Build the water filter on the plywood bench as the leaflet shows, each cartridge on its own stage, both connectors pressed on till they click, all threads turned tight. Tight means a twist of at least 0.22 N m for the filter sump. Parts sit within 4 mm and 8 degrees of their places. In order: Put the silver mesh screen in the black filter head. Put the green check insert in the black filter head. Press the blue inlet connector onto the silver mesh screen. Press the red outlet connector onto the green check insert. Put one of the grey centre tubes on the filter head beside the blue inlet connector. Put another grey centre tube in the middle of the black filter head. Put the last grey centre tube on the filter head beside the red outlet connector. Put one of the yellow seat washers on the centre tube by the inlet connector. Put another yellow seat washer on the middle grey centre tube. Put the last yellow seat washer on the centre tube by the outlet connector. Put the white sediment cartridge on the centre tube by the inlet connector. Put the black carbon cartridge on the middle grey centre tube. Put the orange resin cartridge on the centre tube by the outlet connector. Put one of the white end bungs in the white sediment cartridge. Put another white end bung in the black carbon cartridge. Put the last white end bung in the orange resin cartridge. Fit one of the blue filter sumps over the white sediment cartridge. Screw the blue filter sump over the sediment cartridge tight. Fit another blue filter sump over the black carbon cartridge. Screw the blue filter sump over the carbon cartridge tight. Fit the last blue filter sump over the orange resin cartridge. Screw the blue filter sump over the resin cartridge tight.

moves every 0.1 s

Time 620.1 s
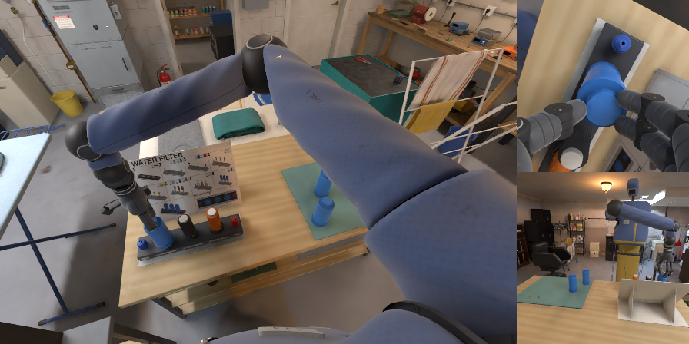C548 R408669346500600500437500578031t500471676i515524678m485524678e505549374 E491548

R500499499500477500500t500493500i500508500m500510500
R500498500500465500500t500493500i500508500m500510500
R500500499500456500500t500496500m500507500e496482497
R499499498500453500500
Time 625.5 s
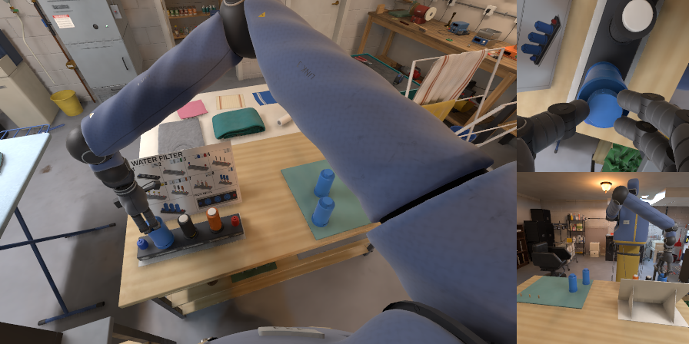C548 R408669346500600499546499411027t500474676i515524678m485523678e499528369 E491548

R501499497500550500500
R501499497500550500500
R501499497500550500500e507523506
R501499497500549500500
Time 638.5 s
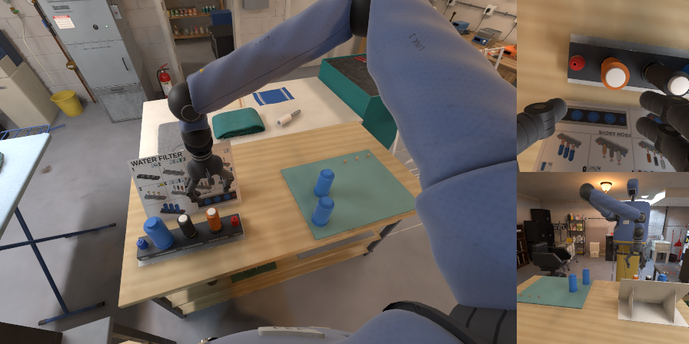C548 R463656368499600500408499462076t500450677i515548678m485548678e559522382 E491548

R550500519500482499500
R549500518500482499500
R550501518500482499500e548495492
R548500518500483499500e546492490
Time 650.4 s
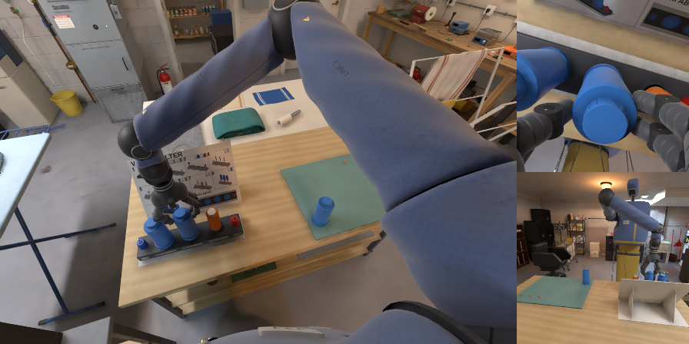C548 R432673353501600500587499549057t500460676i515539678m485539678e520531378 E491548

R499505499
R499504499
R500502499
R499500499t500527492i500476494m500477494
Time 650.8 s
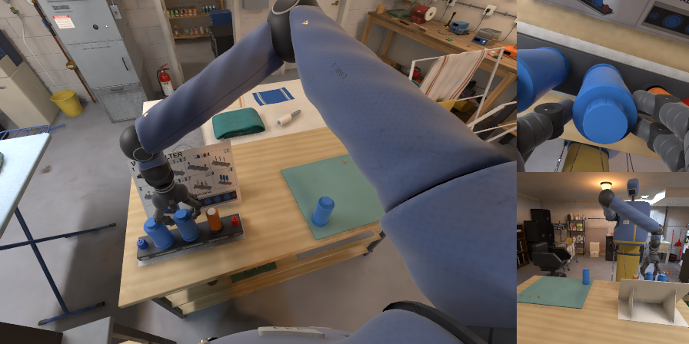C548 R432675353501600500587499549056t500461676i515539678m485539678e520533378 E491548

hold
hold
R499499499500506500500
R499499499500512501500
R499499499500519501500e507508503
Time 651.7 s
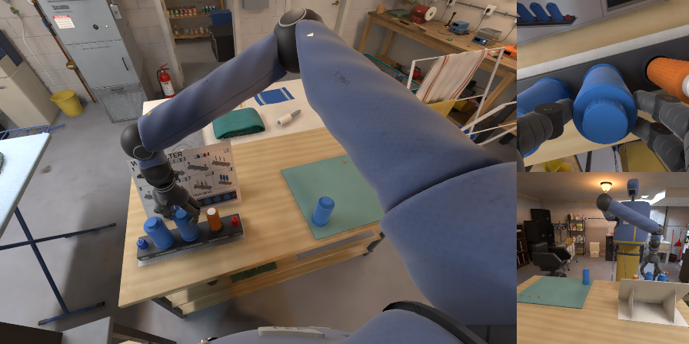C548 R432675353501600500599499488056t500461676i515539678m485539678e524540380 E491548

R499499499500548501500
R499499499500547501500
R498499499500547500500e507517503
R498499499500547500500
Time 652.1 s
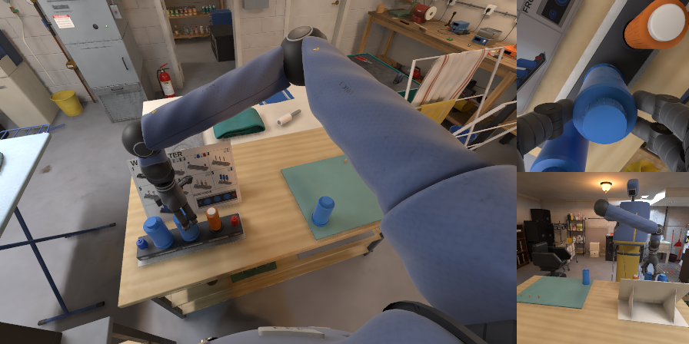C548 R432674353500600499572499431056t500460676i515539678m485539678e527548381 E491548

R498499499501548501500
R499499499501548501500
R499499499500548500500e507517501
R499499499500547500500
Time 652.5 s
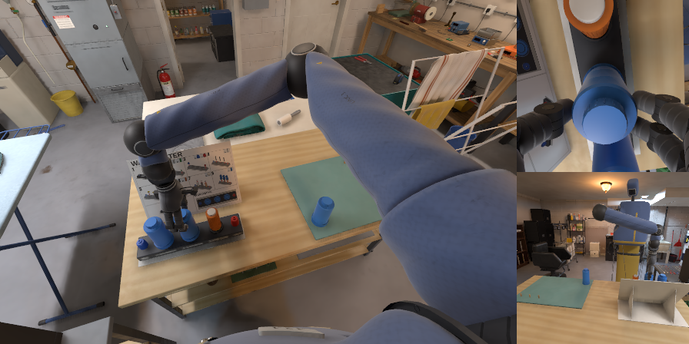C548 R432675353500600499498499400056t500460676i515539678m485539678e530556382 E491548

R498499499501547500500
R498499498501547500500
R499499498501548500500e505513500
R499499499500548500500
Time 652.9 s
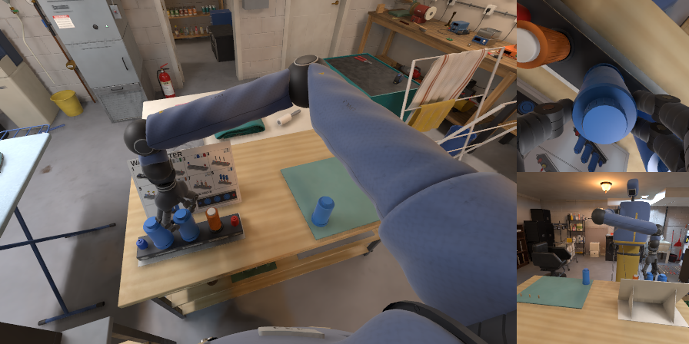C548 R432675353500600500432499427056t500460676i515539678m485539678e532562382 E491548

R498499499500545500500e502503500
R498499499501543500500e497492500
R498499499501543500500
R498499499500543500500e503507500
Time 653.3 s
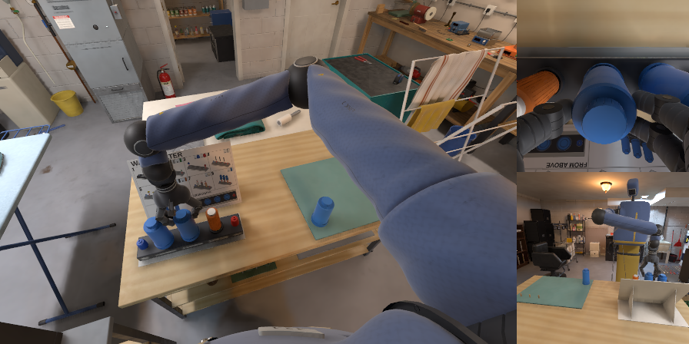C548 R433675353500600500401500486056t500460676i515539678m485538678e532564382 E491548

R499499499500543500500e501502500
R499499499501543500500e497493500
R498499499501543500500e498496500
R498499499500539501500e500500500
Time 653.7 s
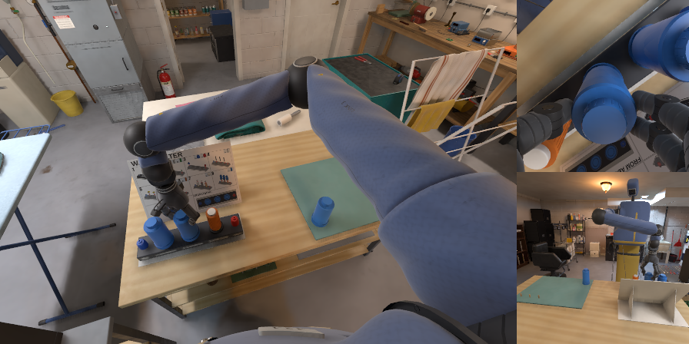C548 R433675353500600501413500550056t500460676i515538678m485538678e532563382 E491548

R499499499500533501500e499486501
R499499499500524500500e494480500
R498499499500512500500
Re499496500
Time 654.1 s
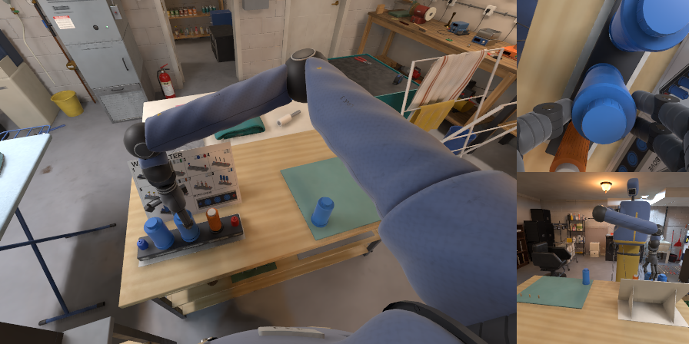C548 R433676353500600500437500578056t500460676i515538678m485538678e530559382 E491548

R499499499
hold
Rt500517496i500486497m500487497
Rt500503500i500498500m500498500e498493500
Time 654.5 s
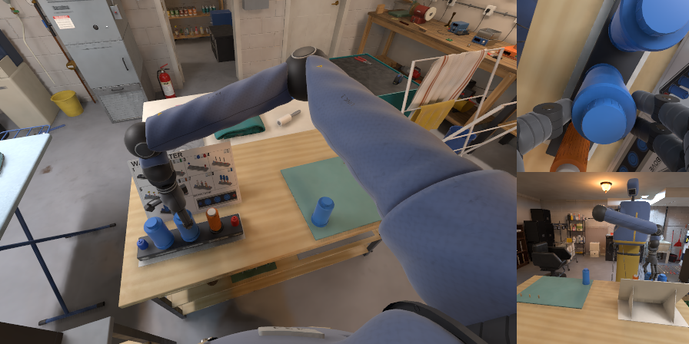C548 R433676353500600500437500578057t500459676i515538678m485538678e530557382 E491548

Rt500499500i500501500m500501500e495487500
Rt500498500i500503500m500503500e496488500
R499497498500499500500t500497500i500504500m500504500e498488500
R499490499t500496500i500505500m500506500
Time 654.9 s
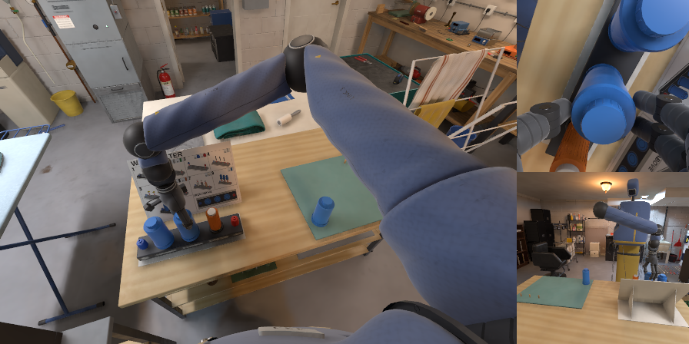C548 R433675353500600500437500577062t500456677i515541678m485540678e529551382 E491548

R499484499t500496500
R500481499t500498500i500503500
R500484499
R499491499
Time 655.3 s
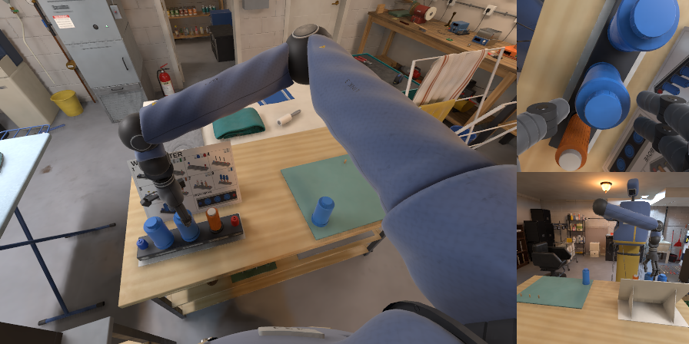C548 R433668353500600500436500577070t500453677i515545678m485545678e530546382 E491548

hold
hold
hold
R500499499500489500500t500507500i500493500m500493500
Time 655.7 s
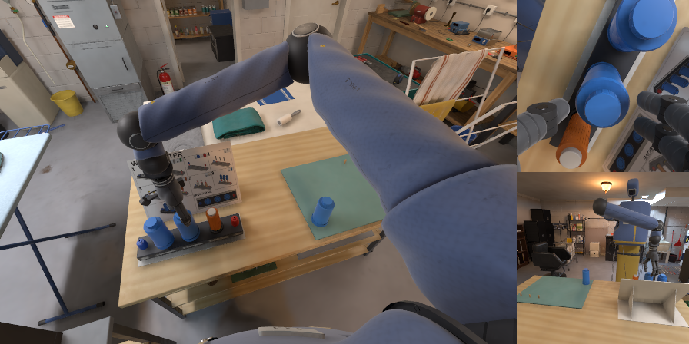C548 R433668353500600500436500577070t500453677i515545678m485545678e530546382 E491548

R500499498500476500500t500503500i500498500m500498500e498491499
R499499498501465500500t500511498i500492499m500492499
R498498498501457500500t500505500i500495500m500495500
R499499499500453499500t500505500e495485498
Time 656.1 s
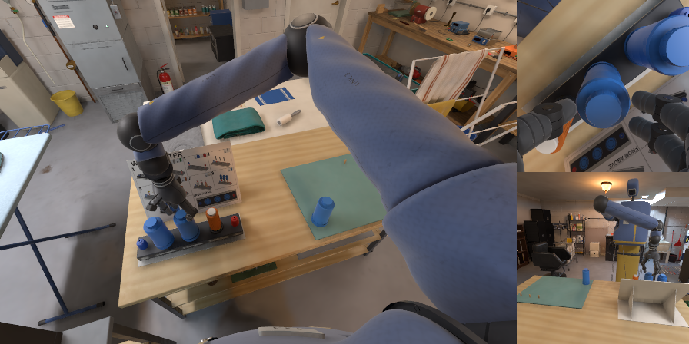C548 R433668353500600501407499536055t500462676i515538677m485539677e528541381 E491548

R499499499500453499500t500502501i500496501m500496501
R499499499500453500500t500509498i500494499m500494499e495483497
R499499498500453500500t500519495i500485497m500485497
R500499499500452500500t500499500i500499500m500499500
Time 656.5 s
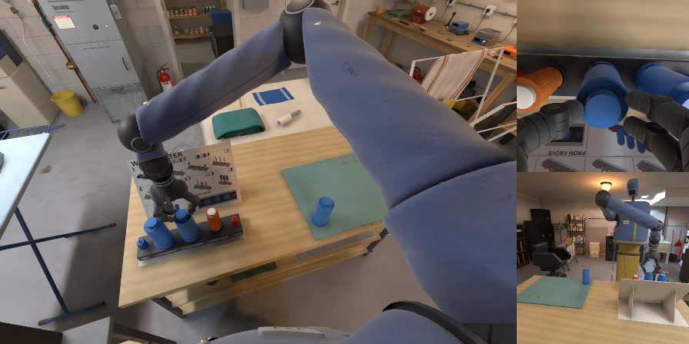C548 R433668353500600500406500465038t500471675i515531677m485531677e525533380 E491548

R499498499500452500500t500493502i500504501e495482496
R498499499500452500500t500490503
R498499499500450499500t500496502e490482494
R499499498500450500500t500499500e490480493
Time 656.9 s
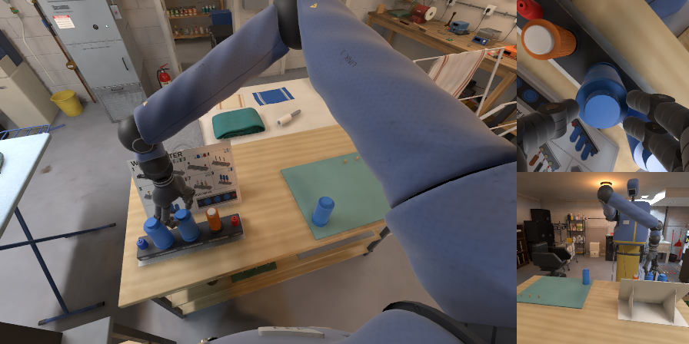C548 R433668353500600500456500410048t500463677i515534678m485534678e521525377 E491548

R499498499500451500500m500501500
R500498499500451500500
R500499499500451500500e489482492
R500499499500452500500
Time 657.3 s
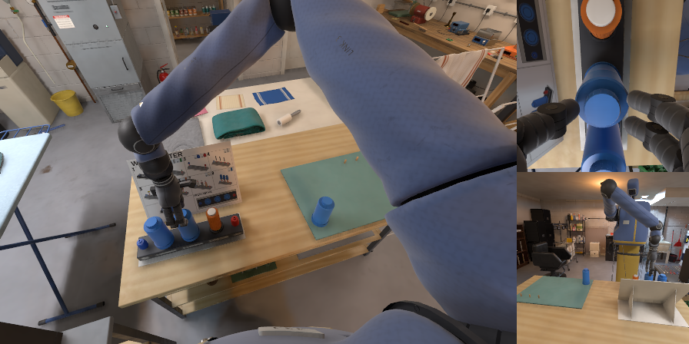C548 R433668353500600500530500404049t500464676i515534678m485534678e517515374 E491548

R499499498500451500500
R499499498500450500500e486481489
R499499498500451500500
R499498498500451500500
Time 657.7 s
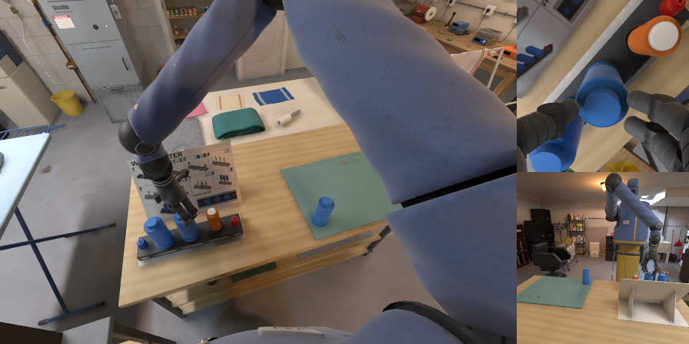C548 R433668353500600499582500443049t500464676i515534678m485534678e511507369 E491548

R499499499500450500500e485482487
R499499499500451500500
R499498499500451500500
R500498499500450500500e484484485
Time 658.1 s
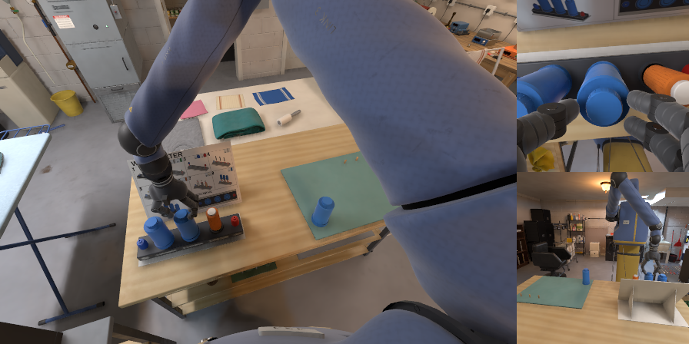C548 R433668353501600500597500525049t500464676i515535678m485534678e504498363 E491548

R500499499500457500500e491492492
R500499499500468500500e506507506
R500499499500480500500e510513511
R501500500500492500500
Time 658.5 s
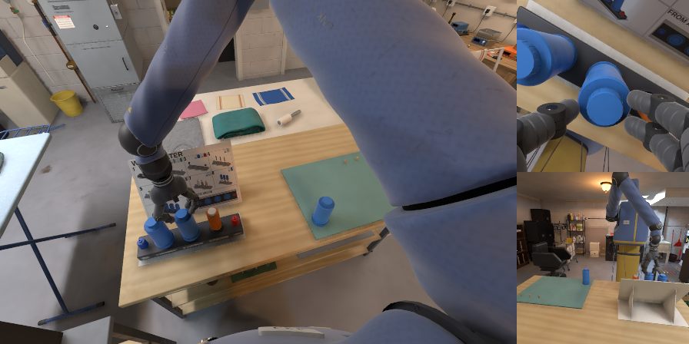C548 R433668353501600500572500569049t500464676i515535678m485534678e504498363 E491548

hold
R499499498
hold
hold
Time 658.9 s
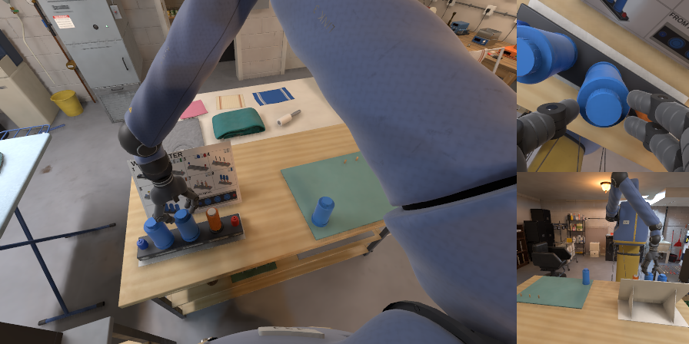C548 R433668353500600500571500570049t500464676i515535678m485534678e504498362 E491548

Rt500505500i500496500m500495500
hold
Rt500505500i500496500
Rt500505500i500496500m500496500
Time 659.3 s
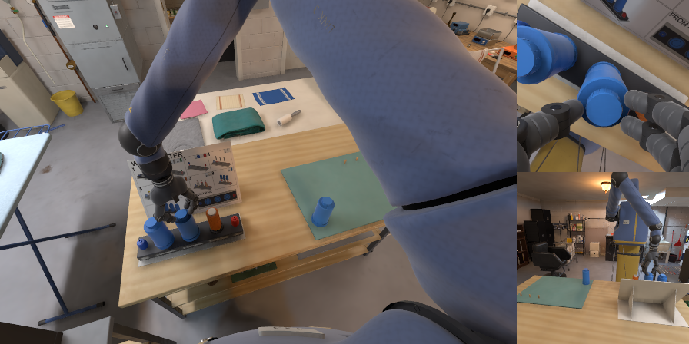C548 R433668353500600500572500570040t500468676i515531678m485530678e504498363 E491548

Rt500505500i500496500m500496500
Rt500505500i500496500m500496500
Rt500505500i500496500m500496500
Rt500499500i500496500m500496500
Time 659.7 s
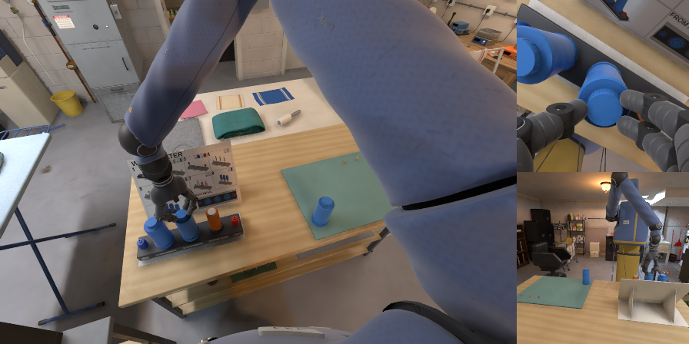C548 R433668353500600500572500570031t500473677i515527678m485526678e504498363 E491548

Ri500501500m500495500
Rt500507498i500496499m500496499
Rt500519493i500489496m500490496
Rt500522492i500486495m500488495
R499499499500502500500t500520493i500487496e504506504
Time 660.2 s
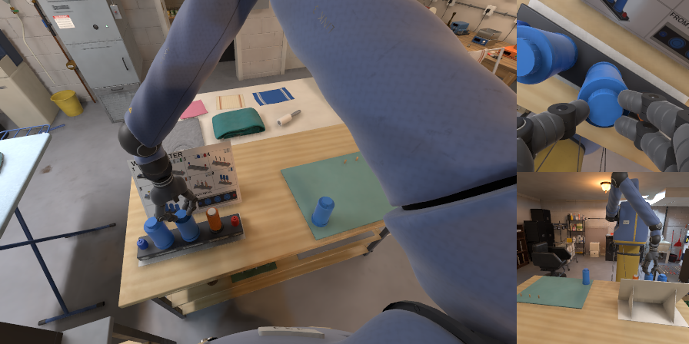C548 R433668353500600500571500570028t500474676i515525677m485524677e504498363 E491548

R500498499500512500500i500487496m500487496e511512510
R500498499501524500500t500520492i500485495m500485495
R500499499501537500500t500521492
R500499499500547500500t500524490i500482494m500483494
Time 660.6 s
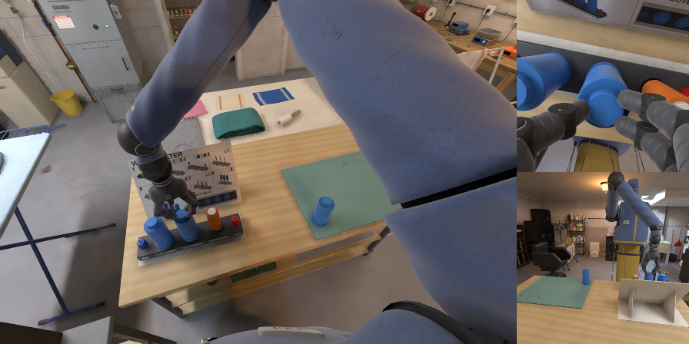C548 R433668353500600500595500532027t500475676i515525677m485524677e509504367 E491548

R501498499500549500500t500526489i500480493m500481493
R501499499500550500500e515522513
R501499498500550500500
R501498498500550500500i500481494
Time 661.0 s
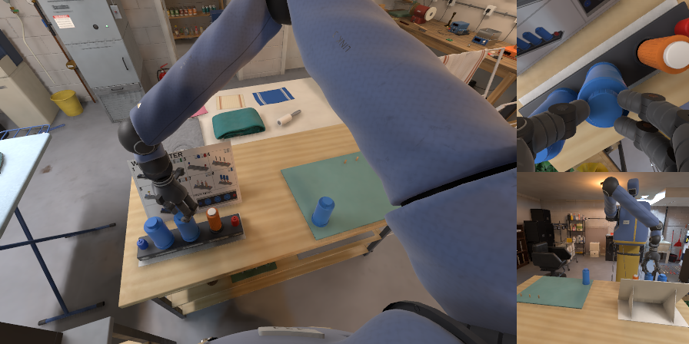C548 R433668353500600500594500466027t500475676i515524677m485523677e516514373 E491548

R501499497500549500500e511521509
R501499497500549500500
R501499497500550500500
R501499497500550500500e509522507
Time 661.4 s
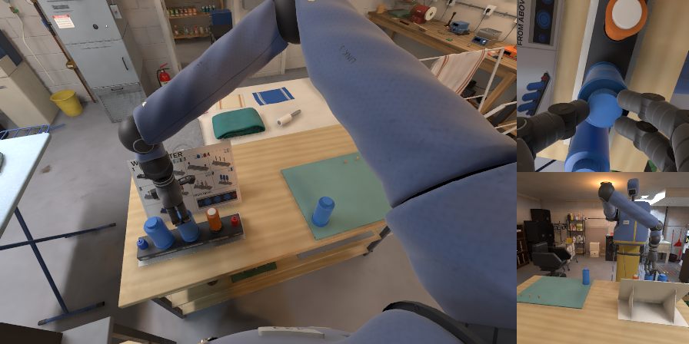C548 R433668353499600500544500410027t500475676i515524677m485523677e521523377 E491548

R501499497499549500500
R500499496499548500500
R500499496500548500500e507520505
R500499496500548500500e506518504
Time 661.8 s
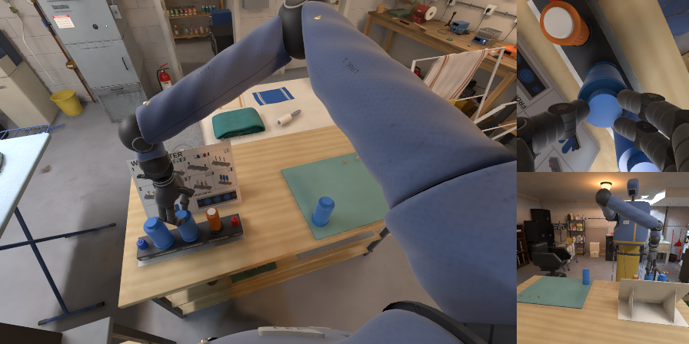C548 R433668353499600500462500407027t500475676i515524677m485523677e525531379 E491548

R499499496500547500500e506519504
R499499496499547500500e507520504
R499499496499548500500e505520503
R499499496500547500500e506519503
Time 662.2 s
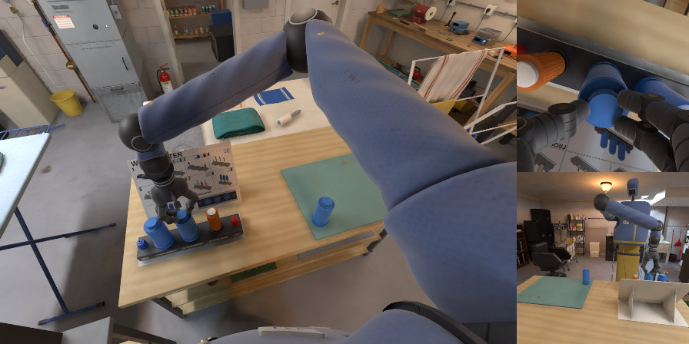C548 R433668353500600500410500456027t500475676i515524677m485523677e528539381 E491548

R498499496500547500500e504518502
R498499496500547500500e506518503
R498499497500547500500e506518503
R498499497500547500500
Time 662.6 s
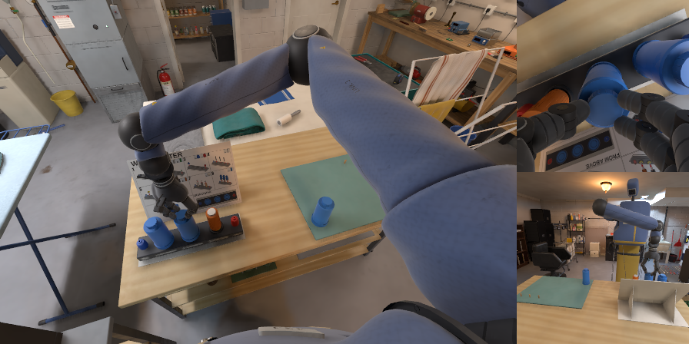C548 R433668353500600500402500518027t500475676i515524678m485523677e530547382 E491548

R498499497500547500500
R498499498500543501500
R498499498501535500500e495485499
R498499498501524500500e491469498
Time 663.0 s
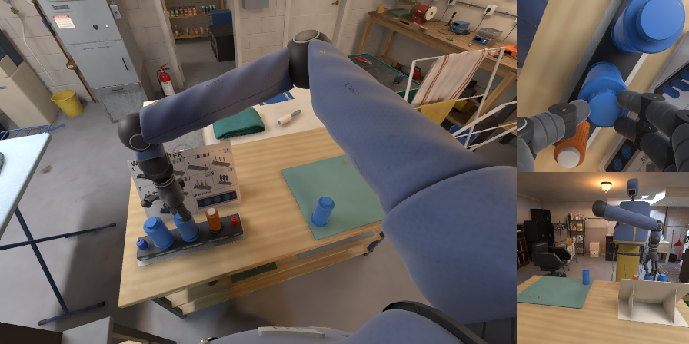C548 R433668353500600500435500576027t500475676i515524678m485523677e530549382 E491548

R497499498500511500500
hold
hold
Rt500521492i500485495m500485495
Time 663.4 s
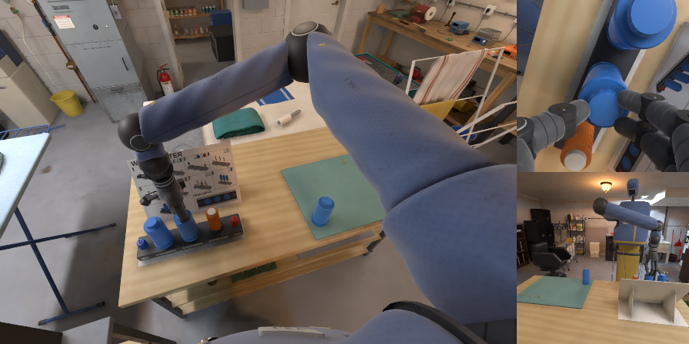C548 R433668353500600500440500580027t500475676i515524678m485523677e529545382 E491548

R498499499501498500500t500508497i500494498m500494498
Rt500499500i500501500m500501500
R498499499500497500500t500498500i500502500m500502500
R498499498500488500500t500498500i500503500m500503500
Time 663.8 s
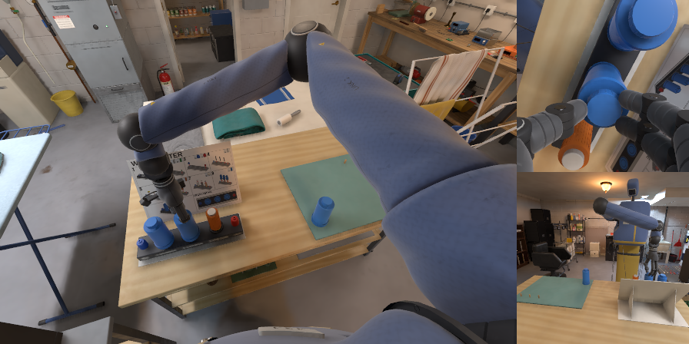C548 R433668353500600500436500577032t500472676i515526678m485525678e529545382 E491548

R499499498500477500500t500497500i500504500m500504500
R499499499500465500500t500492500i500508500m500509500e498487499
R499499499500456500500t500492500m500508500
R499498498500453500500t500495500e494484497
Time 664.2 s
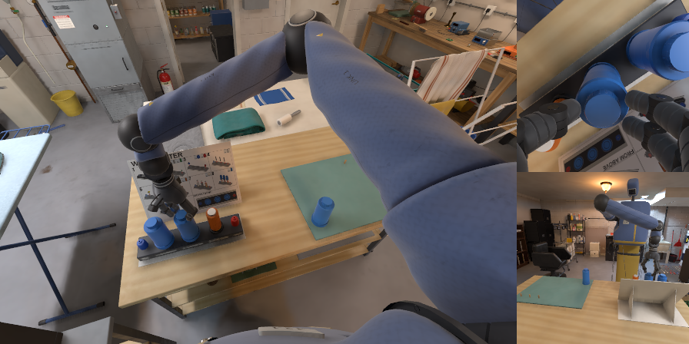C548 R433669353500600500408500539045t500465676i515533678m485532678e528540381 E491548

R500499498500453500500t500499500
R499498499500453500500e493482496
R499499499500452500500
R499499499500452500500
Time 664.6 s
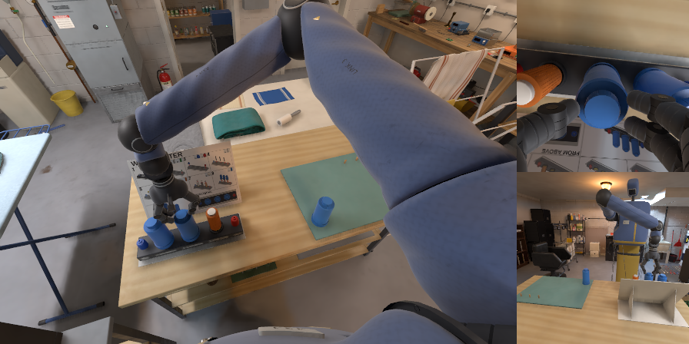C548 R433668353500600500406500467048t500464676i515534678m485535678e525532379 E491548

R500499499500452500500e492484495
R499498499500452500500
R499499499500453500500e491482494
R499499500501453500500
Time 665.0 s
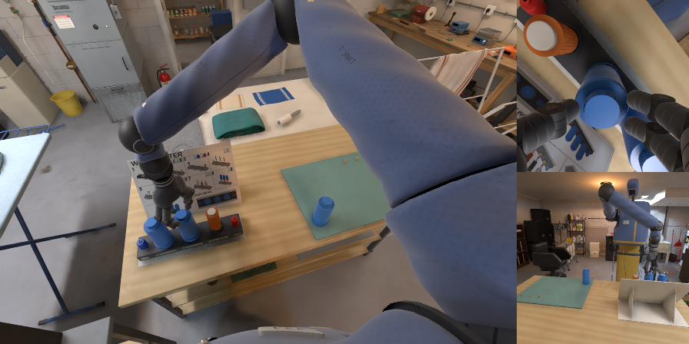C548 R433668353500600500460500408048t500464676i515534678m485535678e521523377 E491548

R499499499500452500500e490482493
R499499498500450500500
R499499499500450500500e488481491
R499498499500450500500
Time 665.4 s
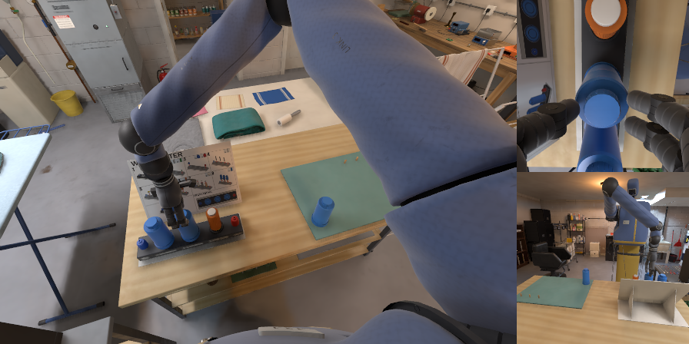C548 R433668353500600499534499406048t500464676i515534678m485535678e516514373 E491548

R499498499500451500500
R500499499500450500500e487481489
R499499499500450500500
R499499498500450500500
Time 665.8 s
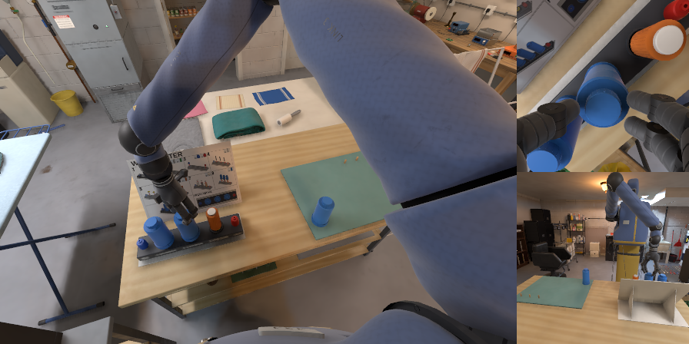C548 R433668353500600499590499457048t500464676i515534678m485535678e510505368 E491548

R500499499500450500500e484482486
R499499499500450500500
R499499499500450500500
R499499499500450500500e482484484
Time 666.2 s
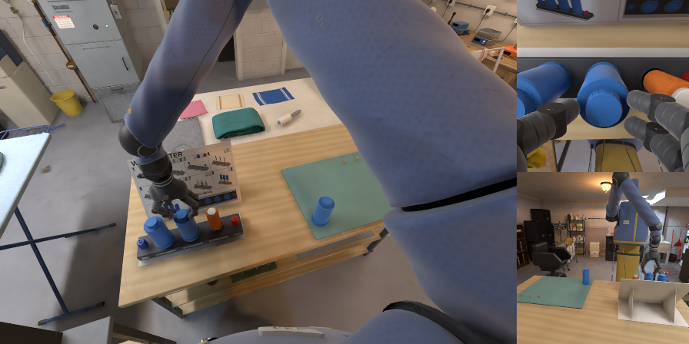C548 R433668353501600500595499532048t500464676i515534678m485535678e502497361 E491548

R500498499500455500500e488489489
R500498498500464500500e504504504
R500499499500476500500e511512511
R501499500500490500500
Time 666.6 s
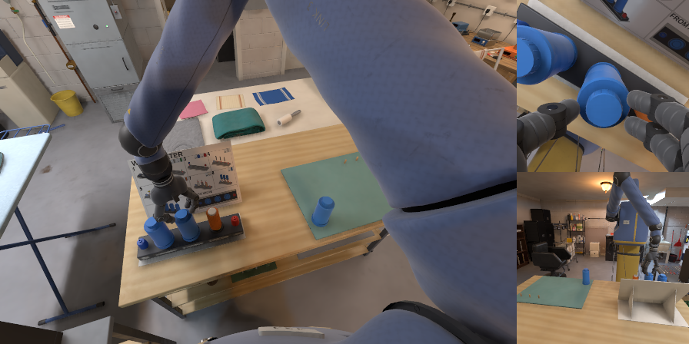C548 R433668353501600500570500572048t500464676i515534678m485535678e501496360 E491548

R500499499
hold
hold
hold
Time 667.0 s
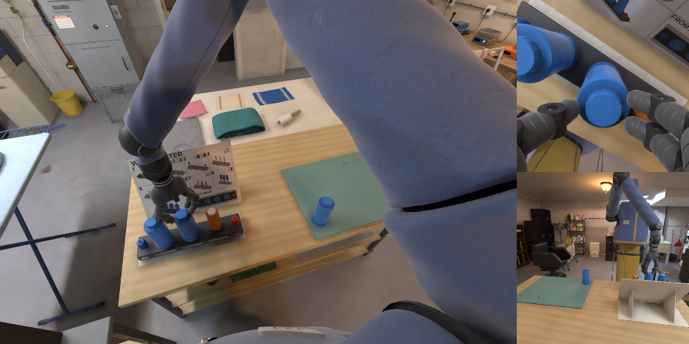C548 R433668353501600500570500572048t500464676i515534678m485535678e502496360 E491548

Rt500503500i500497500m500497500
Rt500505500i500496500m500496500
Ri500496500m500496500
Rt500505500i500496500m500496500
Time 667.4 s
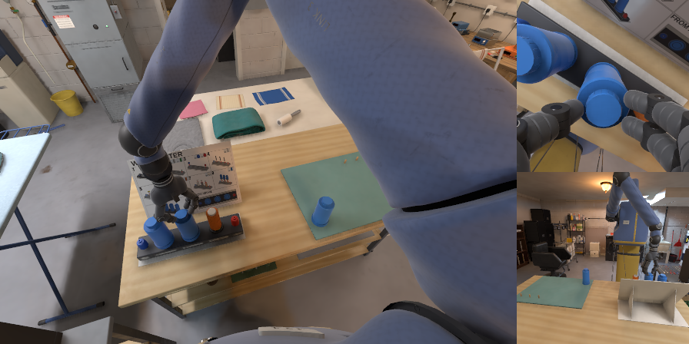C548 R433668353501600500570500572040t500469676i515531678m485531678e502496360 E491548

Rt500505500i500496500m500496500
Rt500505500i500496500m500496500
Rt500501500i500496500m500496500
Rt500499500i500496500m500496500
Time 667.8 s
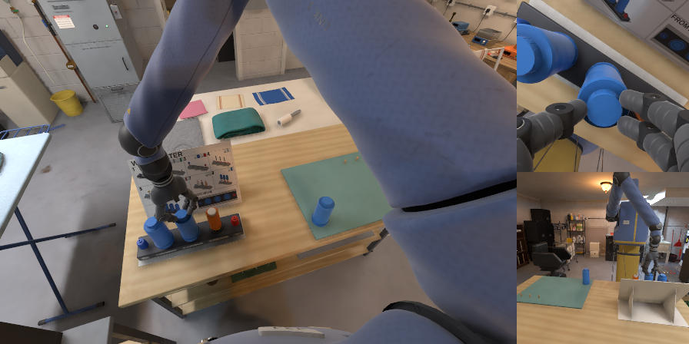C548 R433668353501600500570500572033t500472677i515527678m485527678e502496360 E491548

Ri500496501m500496501
Ri500496500m500496500
Rt500509497i500495498m500495498
Rt500520493i500488495m500489495
R499499499500501500500t500528489i500482493m500482493
R499499499500510500500i500482493e514516514
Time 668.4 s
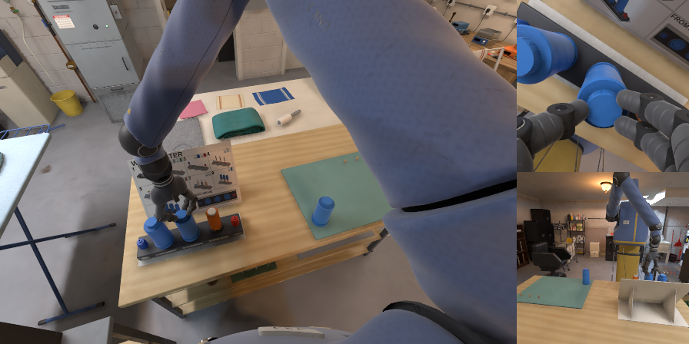C548 R433668353501600500572500570027t500474676i515523677m485524677e502496361 E491548

R500499499500521500500i500481493m500481493e528533527
R501499500500532501500i500480493m500480493e531539528
R501499500500539500500
R500499499500543500500
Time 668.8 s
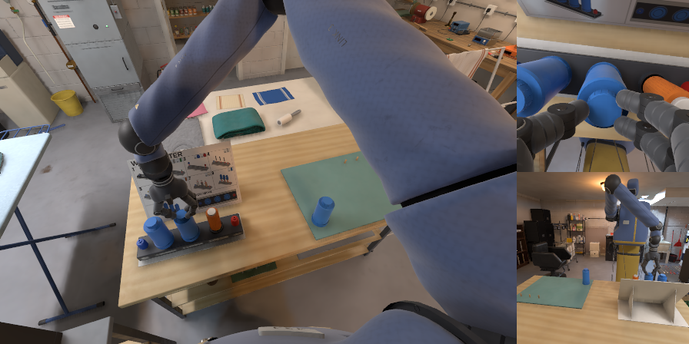C548 R432668353500600499597500526027t500474676i515523677m485523677e512509370 E491548

R500499498501546500500
R500499499501549500500
R500499498500550500500
R500499498500550500500e511522509
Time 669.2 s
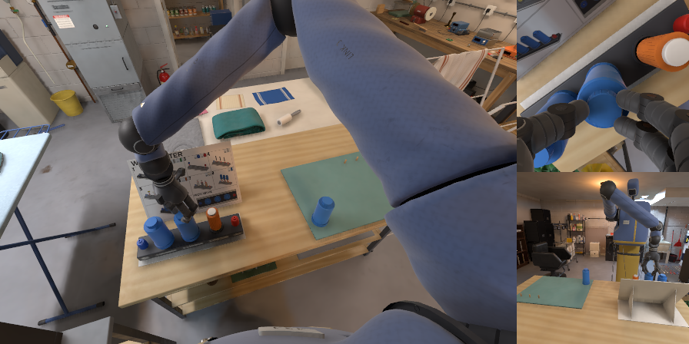C548 R433668353500600500588500453027t500474676i515523677m485523677e519519375 E491548

R500499498500550500500
R500499498500550500500e510521507
R500499498500550500500
R500499498500548500500
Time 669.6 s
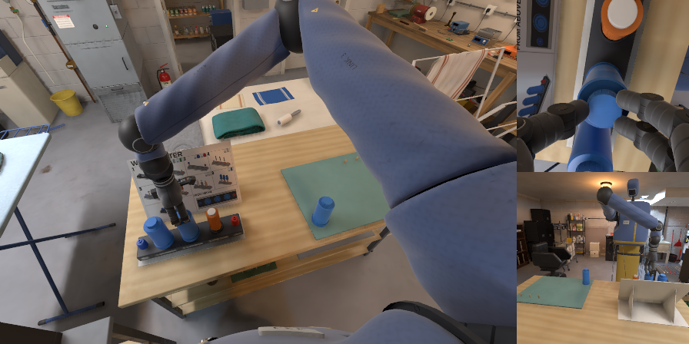C548 R433668353499600500531500405027t500474676i515523677m485523677e523528378 E491548

R500499498499545500500e504514503
R500499498499543500500e501506501
R499499497500543500500
R499499497500545500500
